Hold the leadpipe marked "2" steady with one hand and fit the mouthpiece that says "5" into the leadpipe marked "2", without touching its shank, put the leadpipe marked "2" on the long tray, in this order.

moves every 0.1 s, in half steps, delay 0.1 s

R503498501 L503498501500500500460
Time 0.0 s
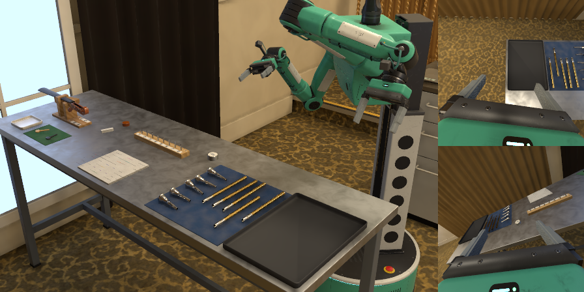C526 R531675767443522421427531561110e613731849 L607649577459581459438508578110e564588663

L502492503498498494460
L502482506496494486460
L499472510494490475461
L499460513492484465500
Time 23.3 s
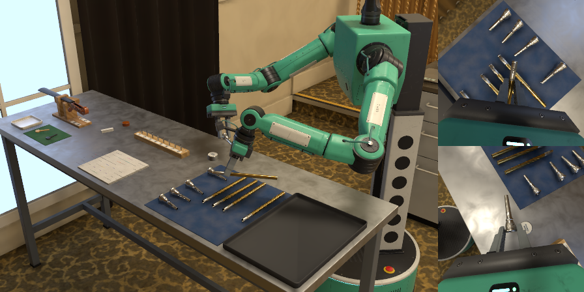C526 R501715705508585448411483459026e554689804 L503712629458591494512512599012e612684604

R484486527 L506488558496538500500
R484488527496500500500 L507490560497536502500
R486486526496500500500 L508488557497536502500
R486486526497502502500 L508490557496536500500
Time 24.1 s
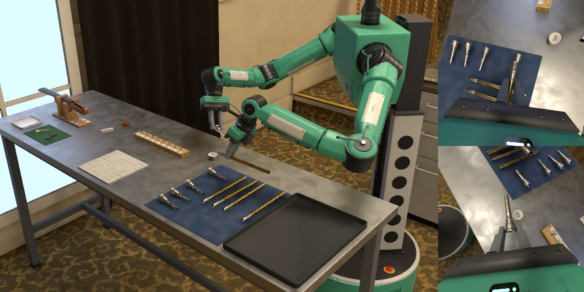C526 R494710715505583444410480461026e553688811 L505709652458590510560519578012e608684606

R486486526496500500500 L508488557496536500500
R486486526496502500500 L509488556496536500500
R486488526497502502500 L509488551496534500500
R488488522497502502500 L510492548496532500500e477510517
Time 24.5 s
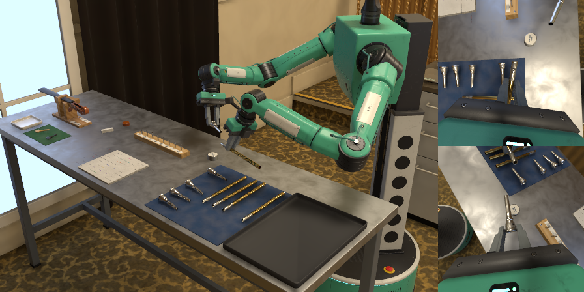C526 R490708721504581442410478463026e552688815 L506707666462591518581523555012e603684608

R490490518 L507492541498526501500e479510518
R494492516498500501500 L504492533498520501500
R496492512498500501500 L505494523498514501500
R498494508 L505496516498508501500
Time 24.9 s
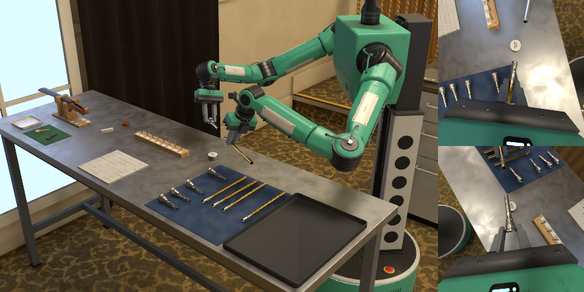C526 R487706724503580440410476464026e552687817 L507706673465591523589524539012e599685611

L503496508500504500500
hold
hold
hold
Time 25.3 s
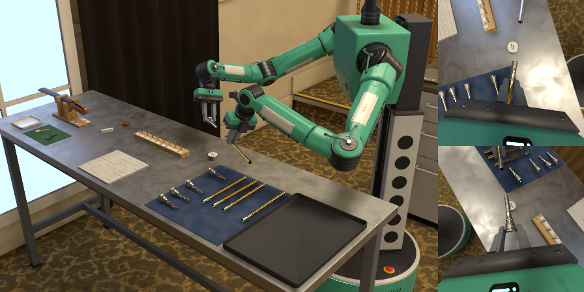C526 R487706725503580440410476464026e552687818 L507706675466591524590524536012e599685611

R508500490498504501500
R515502476498506501500e505512482
R521502463500508500500e505512475
R524502456500510500500e504510473
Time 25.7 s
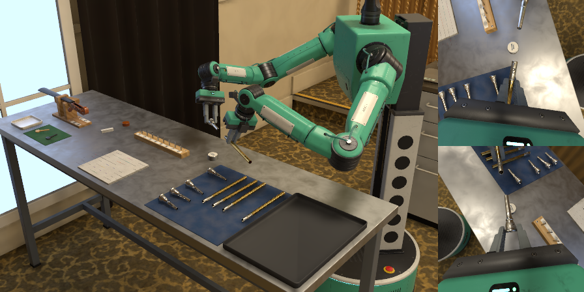C526 R489707721501580440409476467026e553688817 L507706675466591524590524536012e599685611

R525502458500510500500e505510475
R522500464500508500500
R518500472500506500500
R517498478498504501500
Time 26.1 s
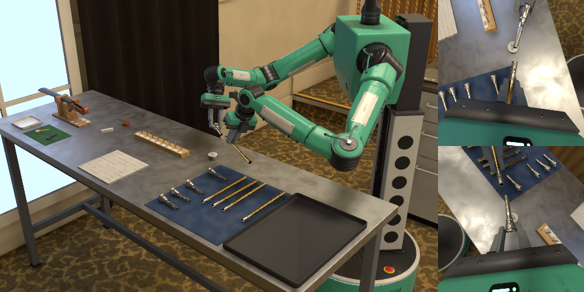C526 R493708713497580440407476472026e554690812 L507706675466591524590524536012e599685611

R514496484498504501500
R510496489
hold
R503498501
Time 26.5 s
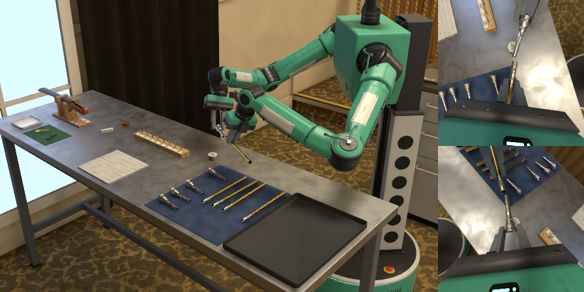C526 R495708708495580440406476475026e554691810 L507706675466591524590524536012e599685611

hold
hold
R506496498
R510494494
R511494491
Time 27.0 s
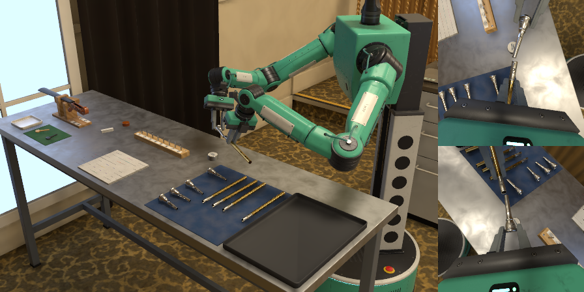C526 R496708707495580440406476475026e554691810 L507706675466591524590524536012e599685611

R507496493
R506496494
R505496497
R507498500
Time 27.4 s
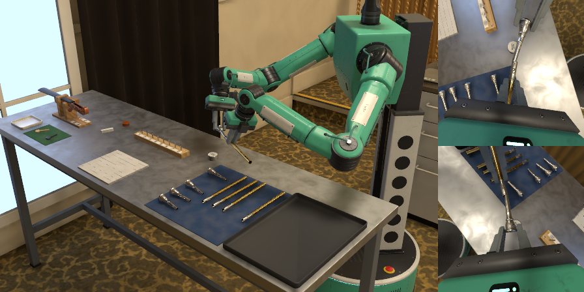C526 R497707706495580440406476475026e554691809 L507706674466591524590524536012e599685611

R509498499
R506496498500496500500
R503496498503492501500
R498496497503490501500
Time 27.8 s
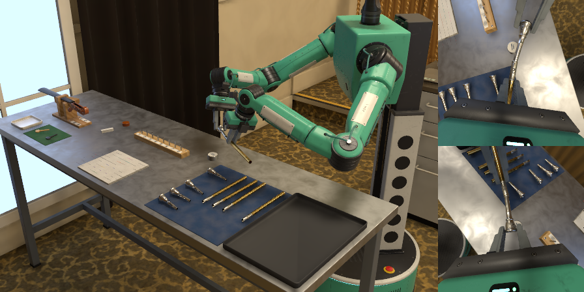C526 R497707705496580441407476473026e554691808 L507706675466591524590524536012e599685611

R497498495500488500500
R496498493500488500500
R496496493500488500500
R498496497
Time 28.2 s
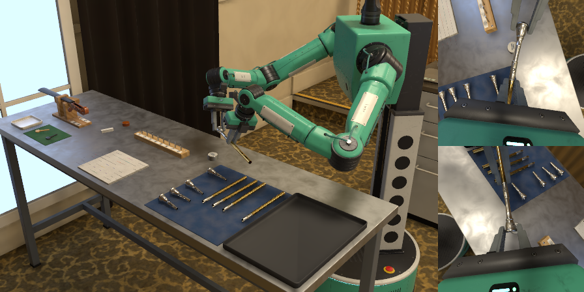C526 R496707703501581441409476465026e553688805 L507706675466591524590524536012e599685611

R500496500498498501500
hold
hold
R505498497
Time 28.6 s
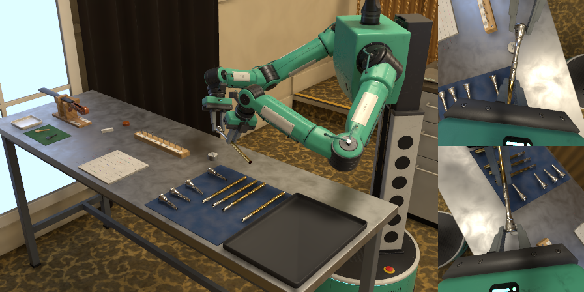C526 R496707703502581441410476463026e553687804 L507706675466591524590524536012e599685611

R507498488500500500500
R509498485
R509496485
R510496482
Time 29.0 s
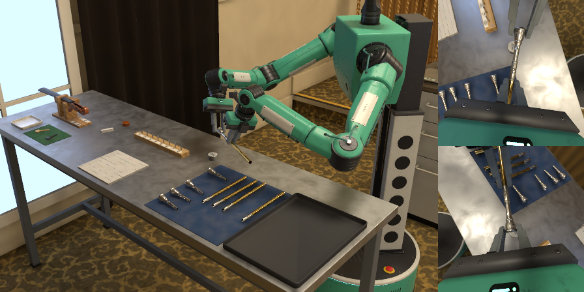C526 R497707700502581441410476463026e553687803 L507706674466591524590524536012e599685611

R513496480
R513496480
R513496480
R511496484
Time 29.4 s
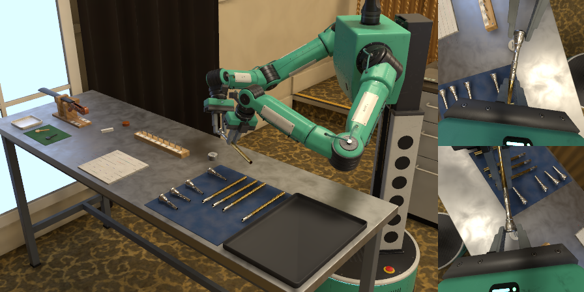C526 R497707698502581442410476463026e553686801 L508706673466591523590524536012e599685611

hold
hold
R506496498
R503496505
R500496512
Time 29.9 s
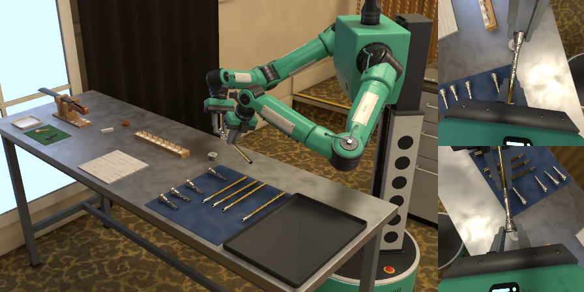C526 R497707698502581442410476463026e553686801 L508705673466591523590524536012e599685611

R498496515
R499498513
hold
R498498508
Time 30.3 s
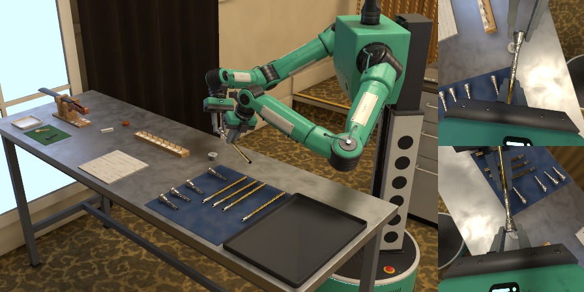C526 R497707700503581441410476463026e553687802 L507706675466591524590524536012e598685612

hold
hold
R500498504501500502524
R502498499
Re501502487
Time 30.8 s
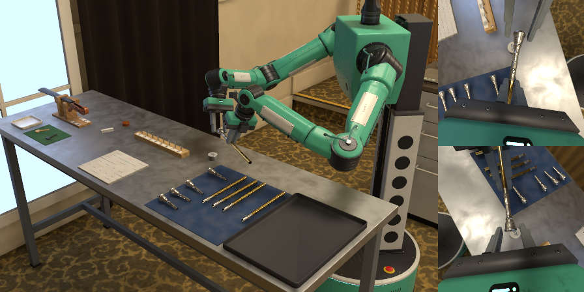C526 R497707700502581441410476463048e553686802 L507706675466591524590524536012e598685612

R502496503
R498494515
R492490531500502500500 L503496501
R489484550500506500500 L509496487
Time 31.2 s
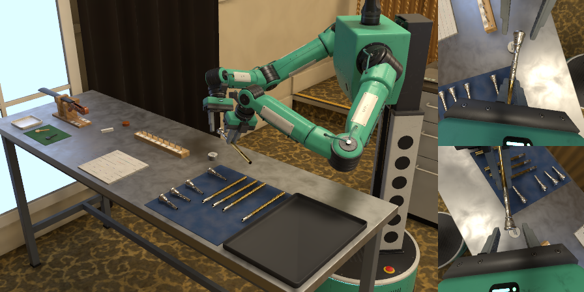C526 R497707700502581441410476463050e553687802 L507706674466591524590524536012e598685611

R492478562500512500500 L516498469500496500500
R501472568500522500500 L522498448502486499500
R508470568500530500500 L527498435503478501500
R515472564500534500500e514520555 L529500427504472500500
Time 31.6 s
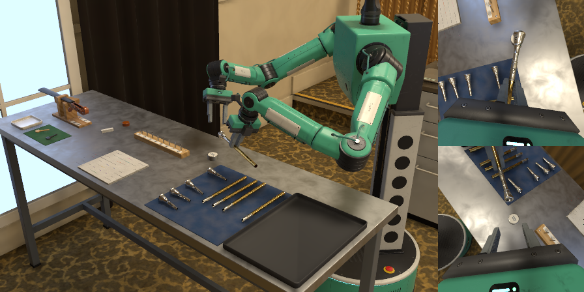C526 R495702715494581442406476475050e553688813 L510706666465591522587523543012e604683607

R517476556499532498500e516522544 L528500425504468500500
R515480545499528498500 L526502426504466500500
R512484537500524500500 L526502426504464500500
R509488530500516500500 L525502424506464498500
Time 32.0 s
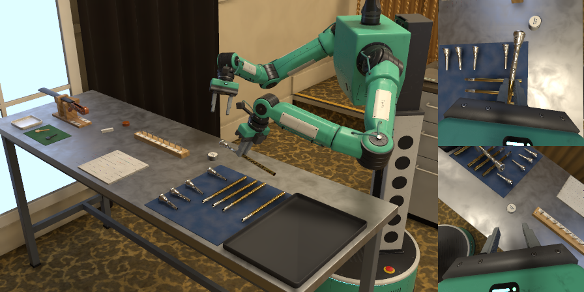C526 R498697726481581444403476497050e556692824 L516707649460590516574521564012e617678599

R508490521500510500500 L526500426506466498500
R505494511500506500500 L528502425504466500500
R503498505 L529502427503466498500
L528500425504464500500
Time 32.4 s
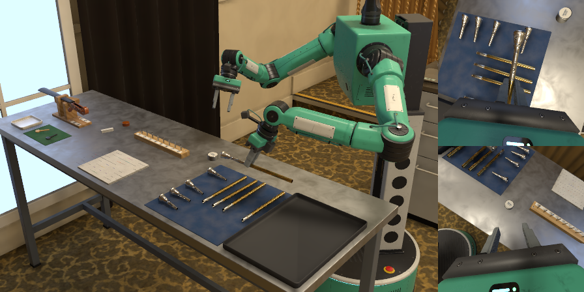C526 R499695729477581445403476505050e557693828 L522708632458590509555517582012e630668593

L528500425504464500500
L529500427504466500500
L528502428506466498500
L529500427504466500500
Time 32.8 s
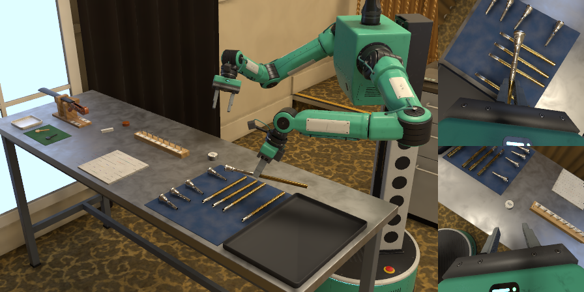C526 R499696729478581445403476504050e557693829 L528709616457590502531513594012e640654589

R501498502 L531502426504466500500
L531500426504466500500
L531500426504464500500
L529500427504466500500
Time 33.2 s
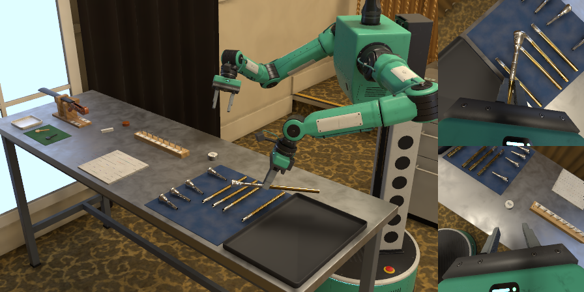C526 R499696729478581445403476504050e557693828 L533710601458591495509509599012e645635588

L529502427505466497500
L532502427505464497500
L532502427504466500500
L532500427504466500500
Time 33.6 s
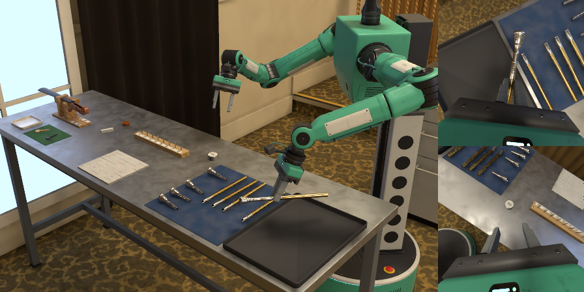C526 R499696729478581445403476504050e557693828 L540711582463592488479504598012e646625589

L530500431504466500500
L527508435502470499500
L524518442502472499500
L519534455503478501500
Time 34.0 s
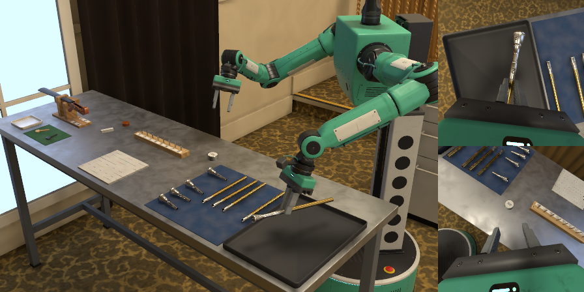C526 R499695729478581445403476504050e557693828 L546713567467593482456501590012e647621590

L515546471503486501500
L510548486500492500500
L506542494
L503536501
